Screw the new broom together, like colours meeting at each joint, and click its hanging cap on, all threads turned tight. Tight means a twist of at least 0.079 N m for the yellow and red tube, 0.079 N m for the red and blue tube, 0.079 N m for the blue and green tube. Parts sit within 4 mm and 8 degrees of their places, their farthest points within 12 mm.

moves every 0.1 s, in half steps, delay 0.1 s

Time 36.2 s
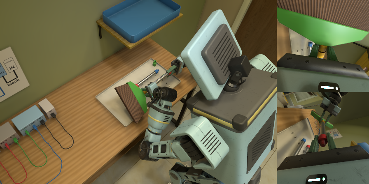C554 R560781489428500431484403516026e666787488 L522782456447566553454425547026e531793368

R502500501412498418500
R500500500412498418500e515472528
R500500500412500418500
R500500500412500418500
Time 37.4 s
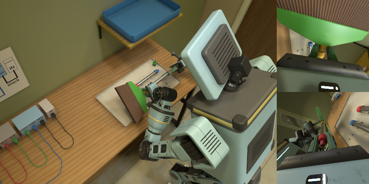C554 R559781489428500431468589533026e672772502 L522782456447566553454425548026e531793368

R503500499569500564500
R501500498582500577500
R500500500587500581500e491528478
R500498500586500583500
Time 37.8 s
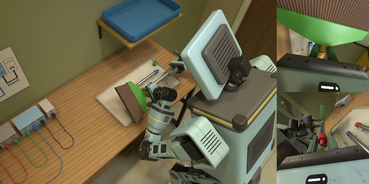C554 R560781489428500431436539566038e671778498 L522782456447566554454425547026e531793368

R500500500586500583500
R500500500588500584500
R500500500588502582500e488522476
R500500500587502581500
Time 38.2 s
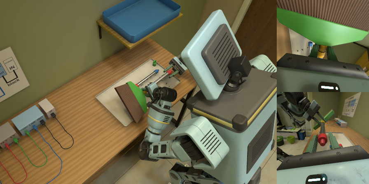C554 R560781489428500430439453563038e668784492 L522782456447566554454425547026e531793368

R498498499586500583500
R498500499587500581500
R500500500588502582500e486520479
R501500498588500582500
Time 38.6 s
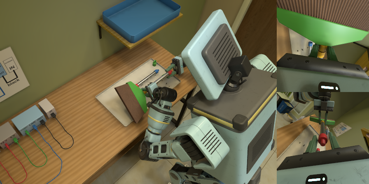C554 R560781489428500431487402514038e665788486 L522782456447566554454425547026e531793368

R501500498588500582500
R500498500588500584500
R500500500586500583500
R500500500586502583500
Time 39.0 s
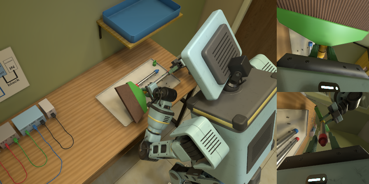C554 R560781489428499430545423454038e660792481 L522782456447566554454425547026e531793368

R500500500587502581500e486510484
R500500500588502582500
R500500500588500582500
R500500500588500582500
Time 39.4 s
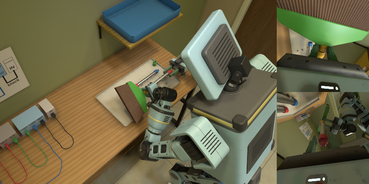C554 R560781489428500431569501428038e657795477 L522782456447566554454425547026e531793368

R499498502588502584500
R500500500585502581500
R500500500576500572500
R500500500564500559500
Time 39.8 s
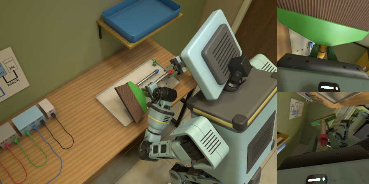C554 R560781489428500431544577454038e653796474 L522782456447566554454425547026e531793368

R498498499538500537500
hold
hold
hold
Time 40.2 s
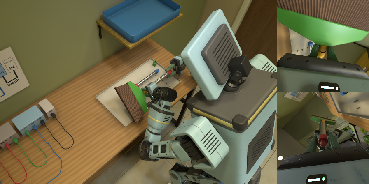C554 R560781489428500430525593473038e652797473 L522782456447566554454425547026e531793368

R500500500474500476483
R500500500448500452500
R500502500429500433500
R500500500418498423500e520492519
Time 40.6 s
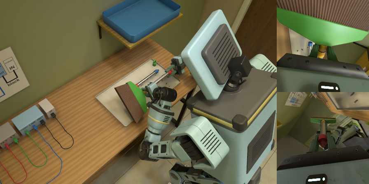C554 R560781489428499431541581457026e653796474 L522782456447566554454425547026e531793368

R500500500413498419500
R502498501414498417495
R501498498414498417500
R501500498412498418500
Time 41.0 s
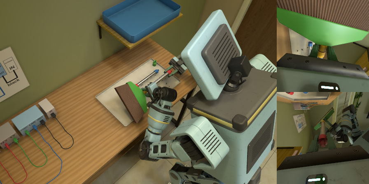C554 R559781489428500431569509428026e657795477 L522782456447566553453425547026e531793368

R501500498412498418500
R500500500412498418500
R500498500412498418500
R502500501411498419500e519480525
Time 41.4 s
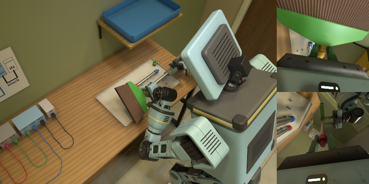C554 R559781488427500431548428449026e661792481 L522782456447566553453425547026e531793368

R502498501412498420500
R500500500411498419500
R500500500412498418500
R500498500411498419500
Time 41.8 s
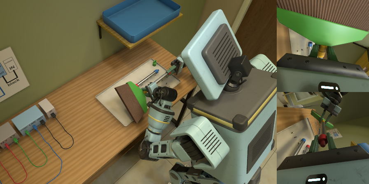C554 R559781488428500431484403516026e666787488 L522782456447566553454425547026e531793368

R502498501411498419500
R500500500411498419500
R500500500412500418500e515474528
R500500500414500421500
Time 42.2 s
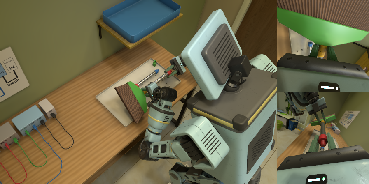C554 R559781488428500431442446561026e667784491 L522782456447566553454425547026e531793368

R502500501423500430500
R500500500435498438500
R500500500439498443500
R501500498440500445500
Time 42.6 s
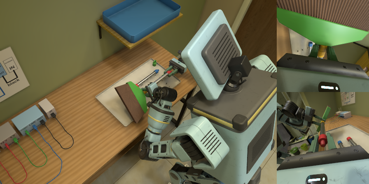C554 R559781488428500431432520571026e670779496 L522782456447566553454425548026e531793368

R503500499440500445500e508476520
R500500500514500512500 L500498500501502503500
hold
hold
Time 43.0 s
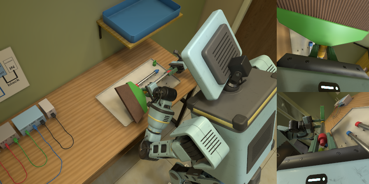C554 R559781488428500431437542566026e671777498 L522782456447566553453425547026e531793368

R500500500502498501500
hold
R500500500497500496500
R500498500486500484500
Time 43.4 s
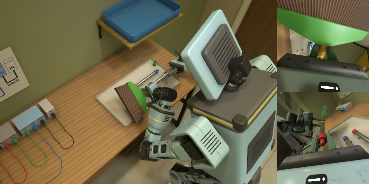C554 R559781488428500431437540566026e671777498 L522782456447566553453425547026e531793368

R500500500474498476500
R500500500474498476500
R502500501482500482522
R502498501491500491500
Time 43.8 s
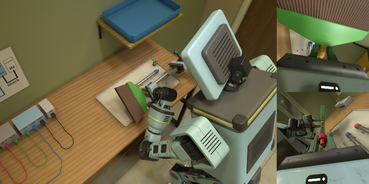C554 R559781488428500431444559558026e671776499 L522782456447566553453425547026e531793368

hold
hold
hold
R504500502
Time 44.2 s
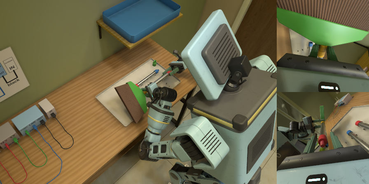C554 R559781488428500431446562557048e671775499 L522782456448566553454425548026e531793368

R511502510 L500498500500498500500
R518502522503498499500 L499498497
R519506530510498498500 L495498493
R500516531526496497500 L485500486
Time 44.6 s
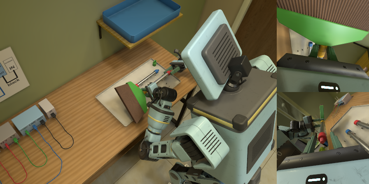C554 R562781492428502430445560558048e672774500 L522782455447566553454425548026e531793368

R470528523543494495500 L470500471
R430538510560490492500 L450498453501500503500e471498441
R403546501573486492500 L437496439504500502500e464492419
R391552499579482490500 L432494435506504501500e463490405
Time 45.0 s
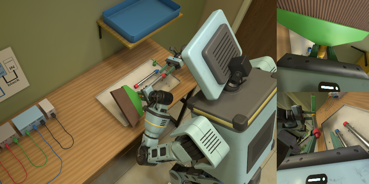C554 R550789495434533432442536573048e658769506 L512783446443565550454424546026e526793358

R388552495572480489500 L435492434507508499500e467486396
R397552495561480490500 L430498429504502502500e471480401
R412550496549484491500 L435496438e477476412
R428552497533488492500 L450498453501498503500e486478435
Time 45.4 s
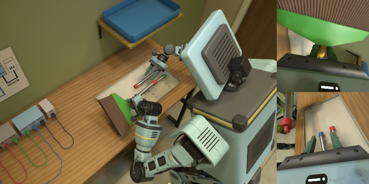C554 R528800494447565446433506574048e633762506 L498782432446564555455423545026e520789336

R441544497520492496500 L468496470
R457536496510496498500 L485498486
R472524497507498499500 L494500495
R485512499
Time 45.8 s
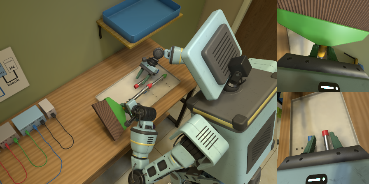C554 R518808493450571451429500571048e620760500 L493782428445563555455422544026e519787331

hold
hold
R500500500
hold
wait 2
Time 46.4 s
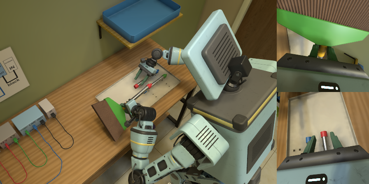C554 R518808493450572451429499571048e619760499 L493782428445563555455422544026e519787331

R497506496
R494512495500500500496
R486528488500502500500
R480540486500504500493
R484540487
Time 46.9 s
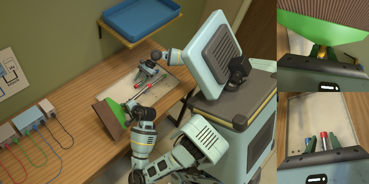C554 R515812492450572451430499571041e615762496 L493782428445563555455422544026e519787331

R493532496
R497522501
R500512500
hold
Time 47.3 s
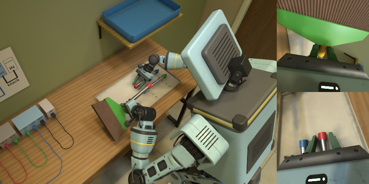C554 R514819491450572452430500572041e613764493 L493782428445563555455422544026e519787331

R500502500501500498460
hold
hold
hold
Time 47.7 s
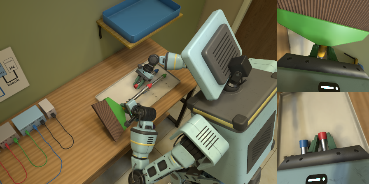C554 R514819491450572452431500572026e613763493 L493782428445563555455422544026e519787331

hold
R500492500503500499500
R501480498504500496500
R500460500509500491500
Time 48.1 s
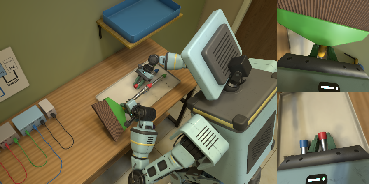C554 R514818491450573453431499572025e614763494 L493782428445563555455422544026e519787331

R502450501513500488500
R502456501510500489500 L501498498
R502472501506500492500
R500486500
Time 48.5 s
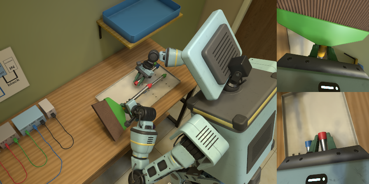C554 R514809491455579458431499572025e614758497 L493782428445563555455422544026e519787331

hold
hold
R503496499
R508494497504498502500
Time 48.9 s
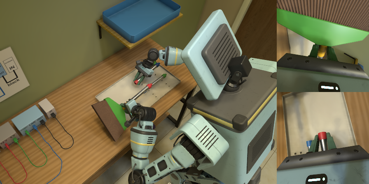C554 R514808491457580459431499572025e613757498 L493782428445563555455422544026e519787330

R524486496508498511500e545504527
R540478496513496520500e578510541
R559468494515496528500e603514545
R568462489518494531500e614512539
